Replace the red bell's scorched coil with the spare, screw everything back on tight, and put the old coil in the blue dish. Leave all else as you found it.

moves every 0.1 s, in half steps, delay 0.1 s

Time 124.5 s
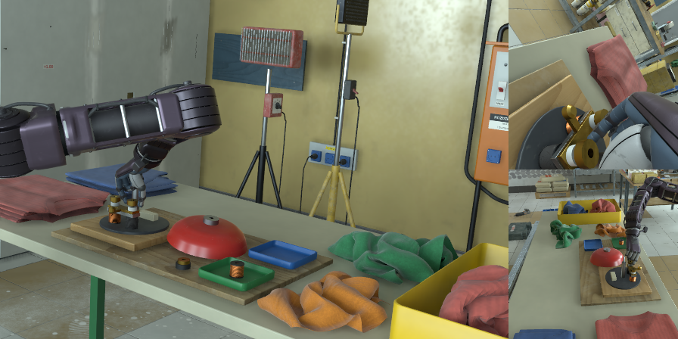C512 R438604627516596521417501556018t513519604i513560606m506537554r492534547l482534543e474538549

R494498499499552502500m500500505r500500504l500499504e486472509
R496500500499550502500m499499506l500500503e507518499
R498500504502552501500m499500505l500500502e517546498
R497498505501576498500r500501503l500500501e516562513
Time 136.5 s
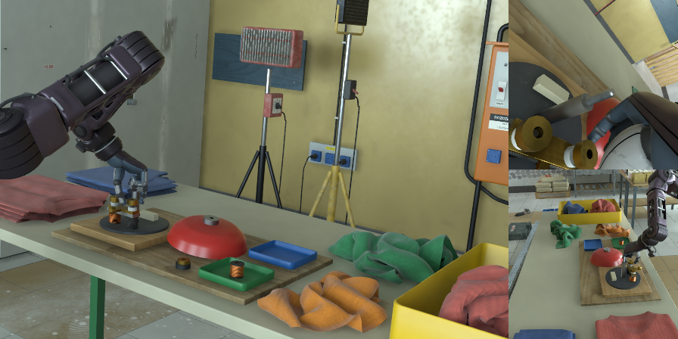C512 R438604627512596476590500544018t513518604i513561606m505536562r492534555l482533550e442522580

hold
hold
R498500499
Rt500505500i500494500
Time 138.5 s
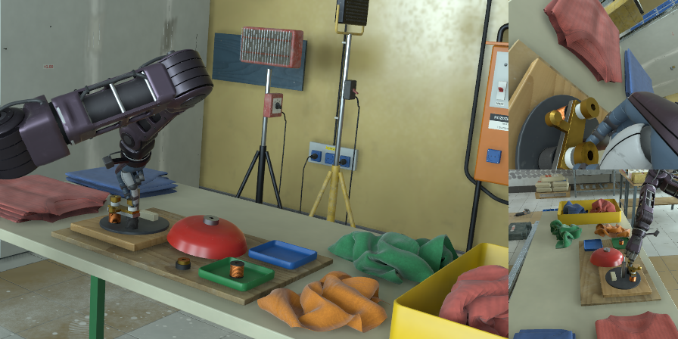C512 R437604626521597514442501582009t513524604i512555606m506536554r492533549l482534544e468526551

R503500499502452501500
R501500498501440498500
R501500498499426497500
R504500497498416499500
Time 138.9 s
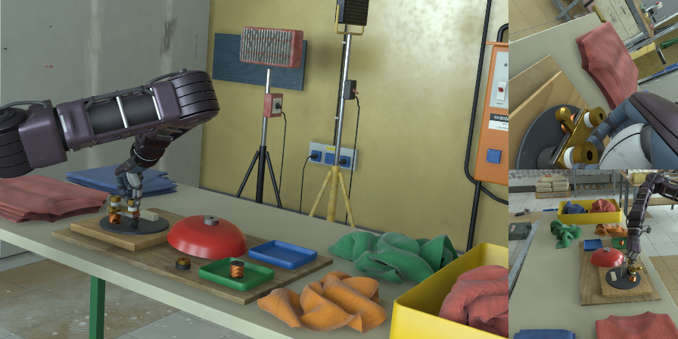C512 R438604627515597522417500556010t514523605i513555605m506537553r492534548l482535543e474538548

R504500497500400500500r500501499l500500499e491558543
R503500499500388500500
R500498500500416500500
R500498500500462500500
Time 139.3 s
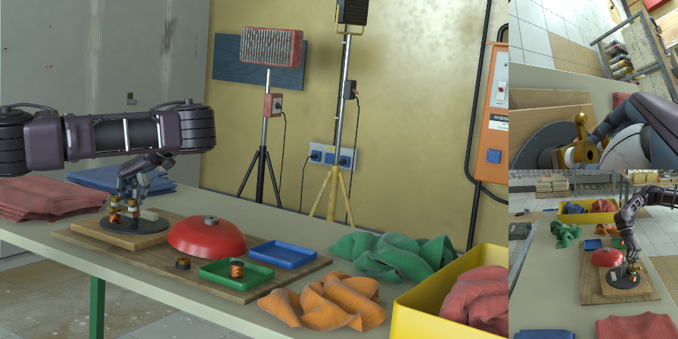C512 R438604627495597526401500483010t513524604i512555605m506537553r492535547l482535543e471552559

R498498499
hold
Rt499512496i502485496r500501500
R498498499498506499500t500505499i501494499
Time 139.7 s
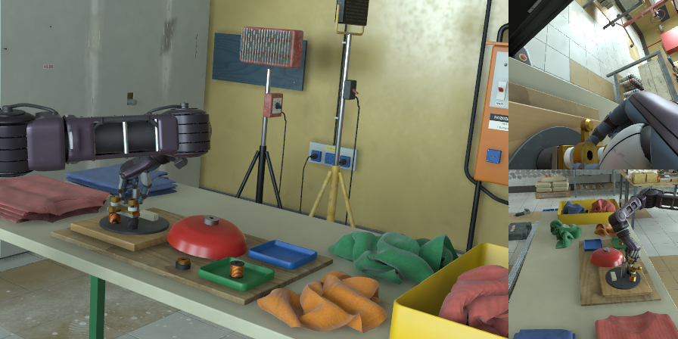C512 R438604627493596525403500475010t514524604i512555605m506537553r492535547l482535543e471552560

R498498499498514499500t500499500i500501500r500499500
R496500500501544498500t500497500i500503500r500499500e516484466
R496500500501580498500t500495500i500504500
R494498499501600498500t500495500i500505500m500499503r500500501l500499503e522452439
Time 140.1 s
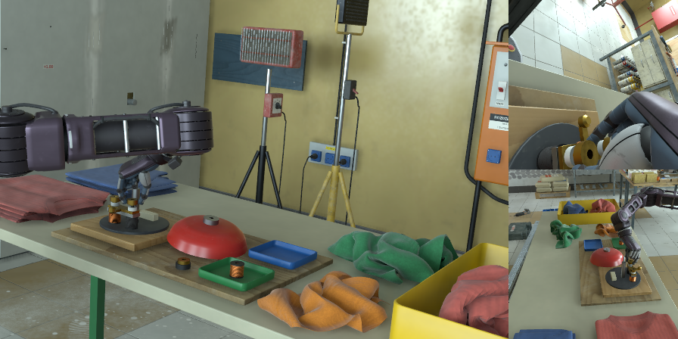C512 R438604627502597526400501505015t513521605i512559606m506537553r492535547l482535543e474549554

R493498501500602500500i500504499m500500505r500499505
R492498502502586501500i500502499m500500506r500499504l501499505
R493498501502568501500i500500499m500500505e479420500
R496496500502556501500i500499500m500500504r500500504l500500501
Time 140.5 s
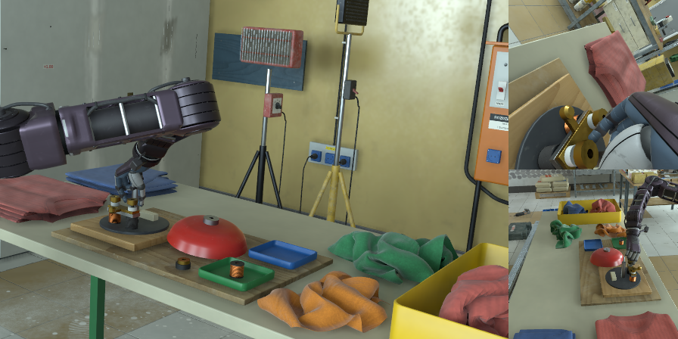C512 R438604627516596521419501558019t513518605i512562605m506537558r492534551l482534547e474539549

R496498500499552502500m500500503l500500501e472440514
R494500499499556502500r500500503l500500501e494492506
R495502502500570500500r500500502l501499503e518546501
R499498506503586499500l500500501
